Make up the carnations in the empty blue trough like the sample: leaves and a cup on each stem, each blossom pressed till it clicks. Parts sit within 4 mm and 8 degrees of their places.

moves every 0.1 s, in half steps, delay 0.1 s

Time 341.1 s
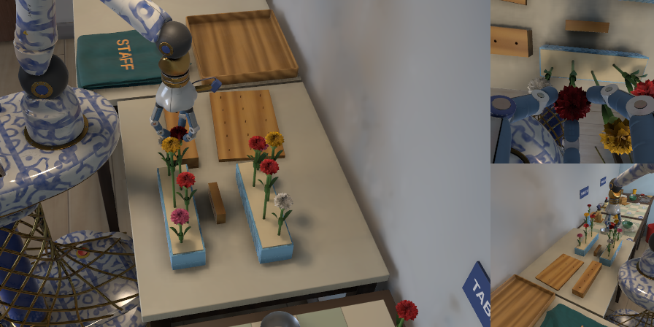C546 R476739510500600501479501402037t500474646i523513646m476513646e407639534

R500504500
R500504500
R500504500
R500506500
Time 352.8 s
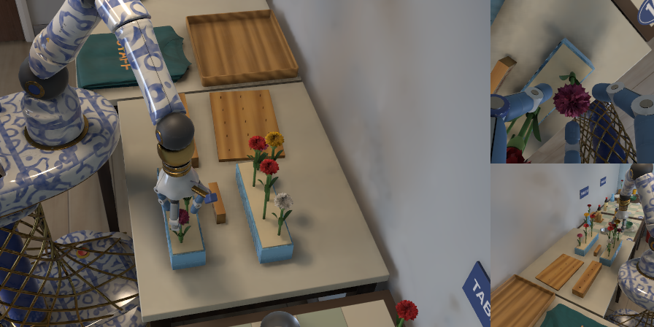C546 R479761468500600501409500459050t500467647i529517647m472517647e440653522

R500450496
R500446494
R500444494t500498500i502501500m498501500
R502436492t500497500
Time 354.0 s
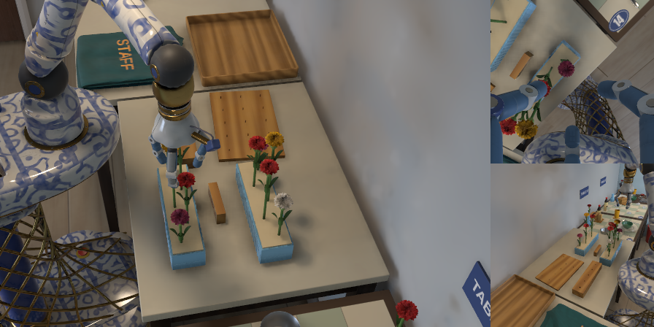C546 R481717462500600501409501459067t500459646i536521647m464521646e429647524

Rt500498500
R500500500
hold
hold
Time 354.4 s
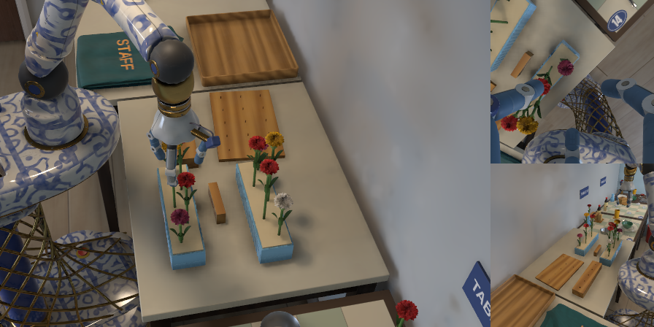C546 R480716461500600501409500459071t500457646i537522646m463522646e429647524

hold
hold
hold
hold
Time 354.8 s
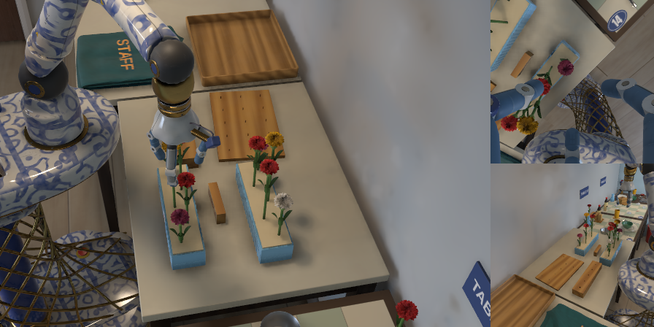C546 R480716461500600501409500459071t500457646i538522646m462522646e429647524

hold
hold
hold
hold
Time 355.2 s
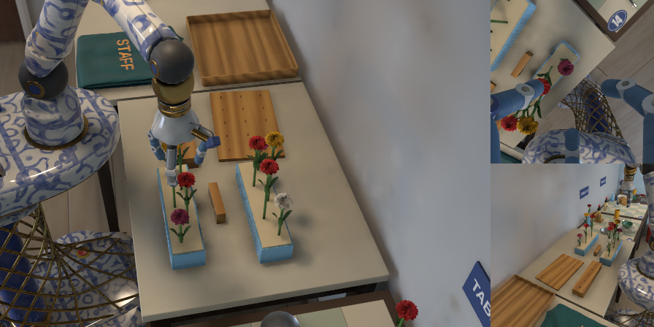C546 R480716461500600501409500459071t500457646i538522646m462522646e429647524

done
